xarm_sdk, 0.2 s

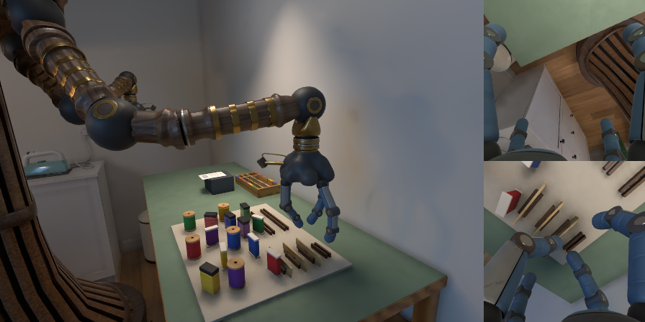R 454 -844 108, -1 0 -100, 93 -36 -1, 15, tips 0 -17 179, 65 0 179, 0 18 178, -85 0 179. L 447 139 252, 0 0 -100, 0 -100 0, 195, tips 0 110 179, 110 0 179, 0 -110 179, -110 0 179. Base. Camera -55 -1157 409, 67 70 -24, 71 -70 -5
right.set_servo_cartesian([454.3, -843.9, 108.4, -179.6, -0.1, 69.1])
right.set_gripper_position(66)
right.move_thumb(0.0, -17.0, 179.0)
right.move_index(64.5, 0.2, 178.7)
right.move_middle(0.1, 17.7, 178.5)
right.move_ring(-84.8, 0.0, 178.8)
left.set_servo_cartesian([447.0, 139.0, 252.5, -179.9, 0.1, 0.0])
left.set_gripper_position(850)
left.move_thumb(0.0, 109.7, 178.9)
left.move_index(109.8, 0.0, 178.8)
left.move_middle(0.0, -109.8, 178.8)
left.move_ring(-109.8, 0.0, 178.8)
base.move(0.0, 0.0, 0.0)

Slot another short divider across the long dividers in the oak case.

right.set_servo_cartesian([454.8, -844.6, 93.5, -179.8, 0.2, 69.1])
right.move_index(64.2, 0.5, 178.8)
right.move_middle(0.1, 18.0, 178.5)
right.move_ring(-84.5, 0.0, 178.8)
left.set_servo_cartesian([447.1, 139.2, 252.4, -179.9, 0.0, 0.0])
